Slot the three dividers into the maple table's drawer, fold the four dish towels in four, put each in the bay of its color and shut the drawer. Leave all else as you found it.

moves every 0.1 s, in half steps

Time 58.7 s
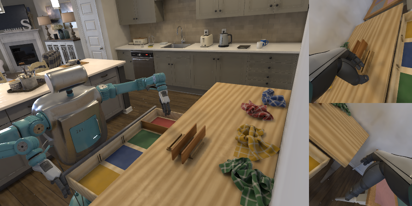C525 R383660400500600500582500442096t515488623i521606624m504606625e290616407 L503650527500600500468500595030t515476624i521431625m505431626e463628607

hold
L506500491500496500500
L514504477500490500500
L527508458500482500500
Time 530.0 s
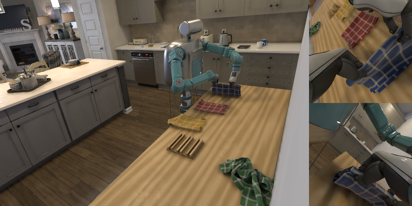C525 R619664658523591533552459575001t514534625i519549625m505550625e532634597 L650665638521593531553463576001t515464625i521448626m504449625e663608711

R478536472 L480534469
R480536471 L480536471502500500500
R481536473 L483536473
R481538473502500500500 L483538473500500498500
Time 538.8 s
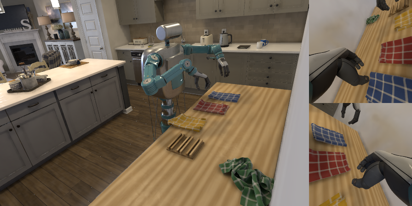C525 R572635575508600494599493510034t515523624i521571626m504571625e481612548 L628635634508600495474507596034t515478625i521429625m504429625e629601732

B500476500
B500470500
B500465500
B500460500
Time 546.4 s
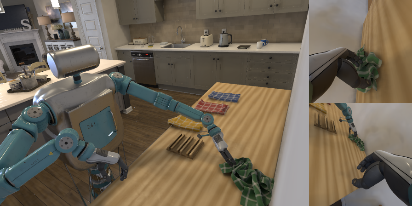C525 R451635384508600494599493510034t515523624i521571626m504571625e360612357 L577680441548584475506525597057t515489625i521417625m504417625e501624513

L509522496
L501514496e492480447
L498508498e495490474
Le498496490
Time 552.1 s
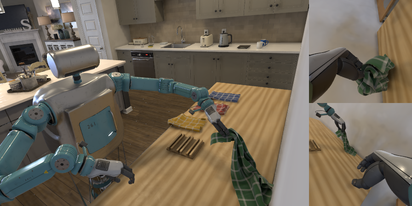C525 R460636381527592528595478480035t515522624i521572626m504572625e355617359 L567634437551581472506529595001t513464626i521448626m503449627e508607534

R517504491520514490500 L481414487496500499500
R517502493522514490500 L481414485496500499500e506462499
R515504493522514490500 L481414485496500499500
R515504491520514490500 L481414487496500499500
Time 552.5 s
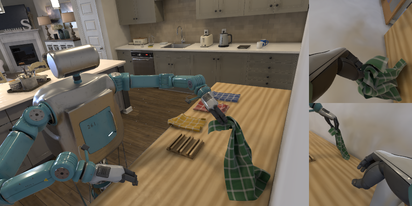C525 R463636380536586537592476468035t515522624i521572626m504572625e354620360 L563618435551580470507532595001t513464626i521448626m503449627e509599534

R515504491521514492500 L479414486495500497500
R515504493523514492500 L477414486
R517504493522514490500 L475416484496500499500
R517504493522514490500 L472418483496500499500
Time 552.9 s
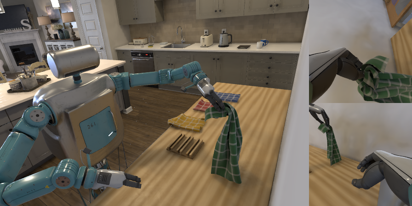C525 R467636378547574547585476453035t515522624i521572626m504572625e353623362 L558597431553578467507535594001t513464625i521448626m503449627e510592531

R515504495520514490500 L470420483
R515504493520516490500 L466420482498500498500e499456482
R517504493522516490500 L464422480496500499500e497458482
R517504493522514490500 L461422479496500499500e496458476
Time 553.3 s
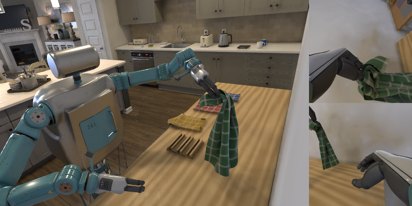C525 R471637377558562553578478441035t515522624i521572626m504572625e354629365 L551580427553577465507537593001t513464625i521448626m503449627e509584527

R517502493522514490500 L459422479498500498500
R515506493522514490500 L457424480498500498500
R515506493522514490500 L457424480496500499500
R515504495522514490500 L459424479496500499500
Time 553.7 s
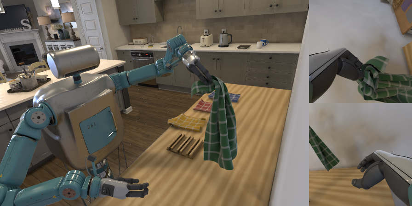C525 R475637375567548556570483430035t515522624i521572626m504572625e355635369 L542564423554576464508539592001t513464625i521448626m503449627e508575521

R517504495523516492500 L459424479498500498500
R517506495523516492500 L457424480498500498500
R517506495522514490500 L457424480498500498500
R517504495520514490500 L457424480495500497500e474446472
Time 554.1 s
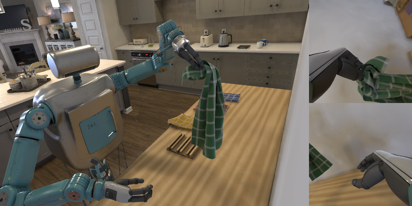C525 R479637374575536555562491422035t515522624i521572626m504572625e358643375 L534550419555575462508540591001t513464625i521448626m503449627e504565514

R515504495520514490500 L459428479
R513504495519514492500 L464434482
R512502498515510493500 L473452487498500498500
R508502499509506496500 L482470491
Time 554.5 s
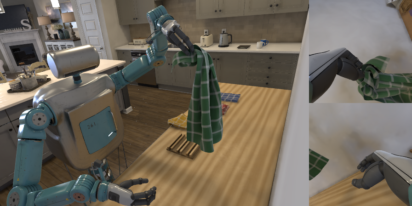C525 R482638373583522552553499415035t515522624i521572626m504572625e362650382 L525534415556573461508542590001t513464625i521448626m503449627e498556508

L493486497
hold
L500500500
hold
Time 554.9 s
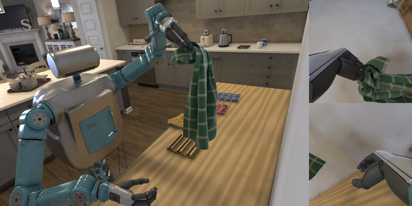C525 R483638373584520551552500415035t515522624i521572626m504572625e362651383 L524532415556573460508542590001t513464625i521448626m503449627e497555508

hold
hold
hold
hold
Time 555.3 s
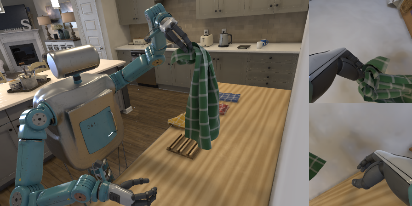C525 R483638373584520551552500415035t515522624i521572626m504572625e362651383 L524532415556573460508542590001t513464625i521448626m503449627e497555508

hold
hold
hold
hold
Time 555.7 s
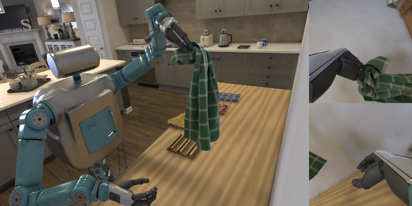C525 R483638373584520551552500415035t515522624i521572626m504572625e362651383 L524532415556573460508542590001t513464625i521448626m503449627e497555508

hold
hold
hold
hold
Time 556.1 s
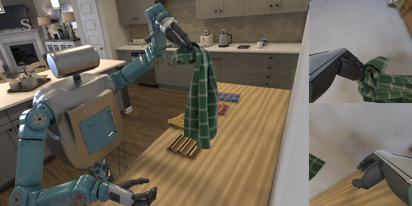C525 R483638373584520551552500415035t515522624i521572626m504572625e362651383 L524532415556573460508542590001t513464625i521448626m503449627e497555508

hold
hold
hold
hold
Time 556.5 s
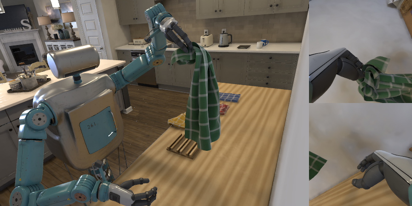C525 R483638373584520551552500415035t515522624i521572626m504572625e362651383 L524532415556573460508542590001t513464625i521448626m503449627e497555508

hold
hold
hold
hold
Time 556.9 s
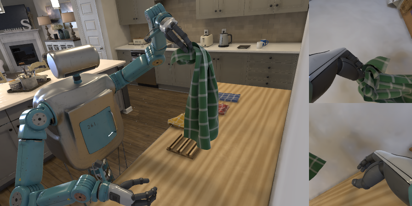C525 R483638373584520551552500415035t515522624i521572626m504572625e362651383 L524532415556573460508542590001t513464625i521448626m503449627e497555508

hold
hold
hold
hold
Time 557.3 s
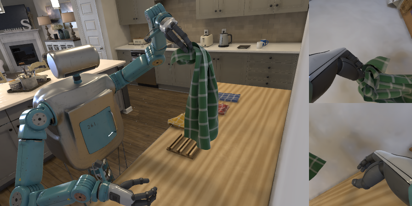C525 R483638373584520551552500415035t515522624i521572626m504572625e362651383 L524532415556573460508542590001t513464625i521448626m503449627e497555508

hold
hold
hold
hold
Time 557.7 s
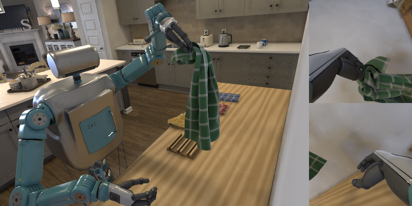C525 R483638373584520551552500415035t515522624i521572626m504572625e362651383 L524532415556573460508542590001t513464625i521448626m503449627e497555508

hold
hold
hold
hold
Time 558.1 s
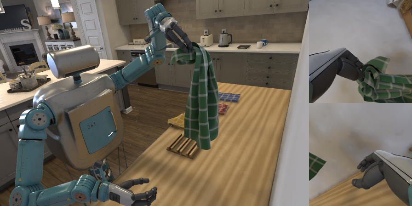C525 R483638373584520551552500415035t515522624i521572626m504572625e362651383 L524532415556573460508542590001t513464625i521448626m503449627e497555508

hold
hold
R503496504500502500500 L500500498500498500500
R503492507 L499500496500496500500
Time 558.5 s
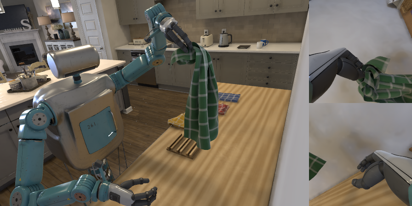C525 R483637373584520551552500414035t515522624i521572626m504572625e362652384 L524532414556573461508542590001t513464625i521448626m503449627e497555508

R507488515500504498500 L499500494500494500500
R512482520502508498500 L497498493500490500500
R515478526502508498500 L494498491500488500500
R515476526501508496500 L494500489500488500500
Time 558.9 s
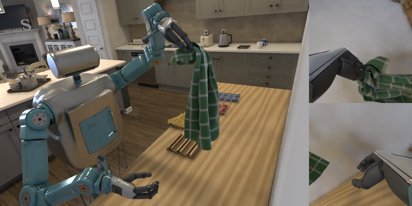C525 R485634376586519548548500413035t515522624i521572626m504572625e367656389 L524532413558573464503542591001t513464625i521448626m503449627e495553506

R515476526501508496500 L496500489500486500500
R513476526502510498500 L496500489500486500500
R513474528502510498500 L496500489500488498500
R515476528502508498500 L496498491500488498500
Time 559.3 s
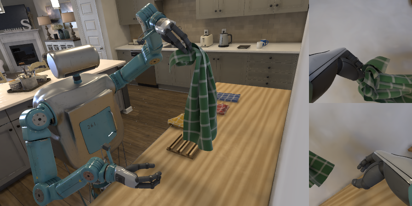C525 R488628382590516541542500409035t515522624i521572626m504572625e374660398 L523532411562573470493542590001t513464625i521448626m503449627e493552503

R515476528502508498500e532508529 L494500491500486500500
R515476526502508498500e528502521 L494500489500486500500
R515474526499508496500e525500514 L496500489500488500500
R515476528499508496500e524498508 L496500489500488500500
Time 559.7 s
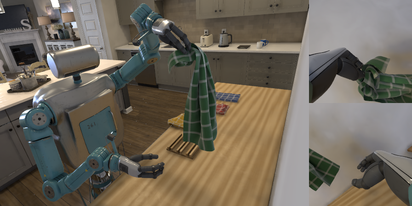C525 R492623388592514536536500407035t515522624i521572626m504572625e381661403 L522532409564573476485542589001t513464625i521448626m503449627e490550500

R515478528502510498500e525496505 L496500489500486500500
R515476526502510498500e527494505 L494498489500486498500
R513474526502508498500e527494503 L496500489500488498500
R513474528502508498500e527492501 L496500491500488500500
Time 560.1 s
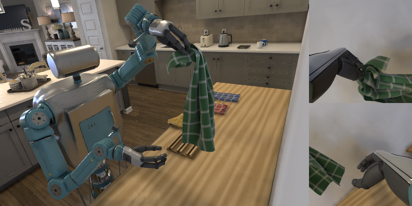C525 R495618393595512530530500405035t515522624i521572626m504572625e387660404 L521532407566573483476543587001t513464625i521448626m503449627e486548496

R515478526502508498500e526490499 L496500491500488500500
R515480524502506498500e526490497 L496498491500488500500
R509486517500506498500e519490494 L497500493500492500500
R506490511e511492492 L499500494500494500500
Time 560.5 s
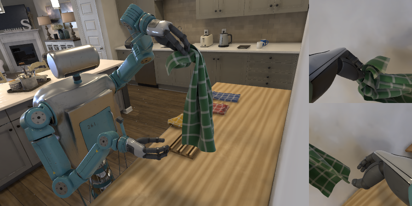C525 R498614398596510525525500403035t515522624i521572626m504572625e392658403 L521532405567573488469542585001t513464626i521449626m503449627e483547492

Re505496495
hold
hold
hold
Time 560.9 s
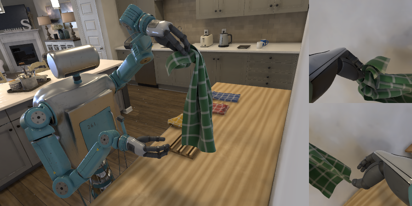C525 R498613398596510524524500403035t515522624i521572626m504572625e392657403 L521532405567573489468542585001t513465626i521449626m503449627e482547491

hold
hold
R500500500
hold
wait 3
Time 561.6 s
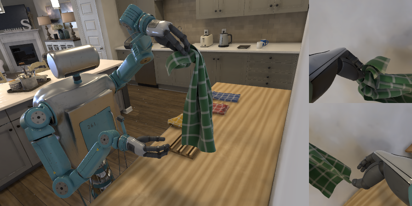C525 R498613398596510524524500403035t515522624i521572626m504572625e392657403 L521532405567573489468542585001t513465626i521449626m503449627e482547491

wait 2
R504500501e503496493
R511500504e506492487
R520502506e511486482
R526504507e516482479
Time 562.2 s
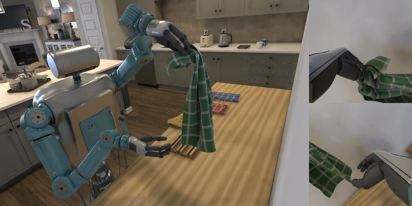C525 R500613399596510524525500403035t515522624i521572626m504572625e394655400 L521532405567573489468542585001t513465626i521449626m503449627e482547491

R530504509e520480478
R532504510e523478479
R532504510e523476481
R532504510e523476481
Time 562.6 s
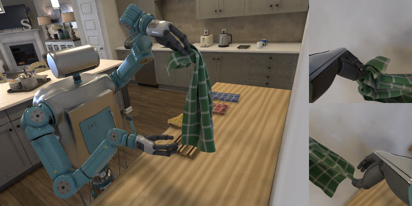C525 R508614401596510524524500403035t515522624i521572626m504572625e398651396 L521532405567573489468542585001t513465626i521449626m503449627e482546491

R532504510e526476485
R532504510e526482497
R532502510e524488508
R529502511e523492512
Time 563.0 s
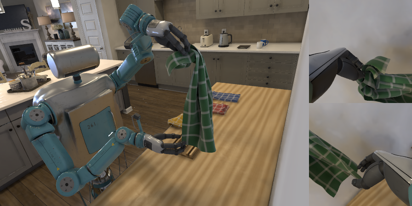C525 R515615403596510524524500403035t515522624i521572626m504572625e403647395 L521532405567573489468542585001t513465626i521449626m503449627e482546491

R522502508
R513502504
hold
hold
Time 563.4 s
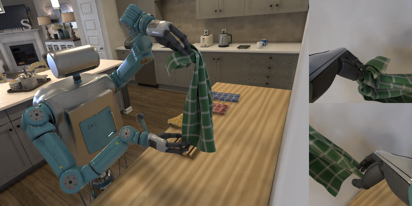C525 R518615404596510524524500403035t515522624i521572626m504572625e406646396 L521532405567573489468542585001t513465626i521449626m503449627e482547491

R500500500
hold
Rt500503500i500496500m500497500
Rt500505500i500494500m500495500
Ri500494500
Rt500504500i500494500m500495500
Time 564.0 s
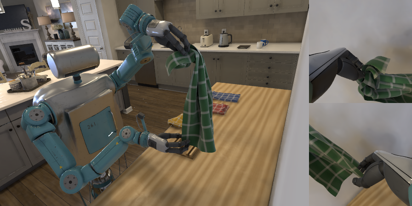C525 R518615404596510524524500403026t515526624i521566626m504568625e406646396 L521532405567573489468542585001t513465626i521449626m503449627e482547491

Rt500504500i500494500m500495500
Rt500504500i500494500m500495500
Rt500504500i500494500m500495500
Rt500504500i500494500m500495500
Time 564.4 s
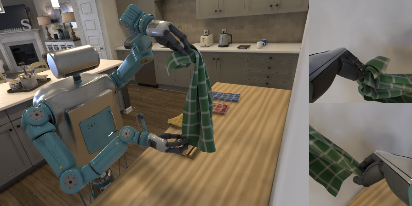C525 R518615404596510524524500403015t515531624i521559626m504561625e406646396 L521532405567573489468542585001t513465626i521449626m503449627e482547491

Rt500504500i500493499m500495500
Rt500504500i500493499m500495500
Rt500504500i500494500m500495500
Rt500504500i500496500m500495500
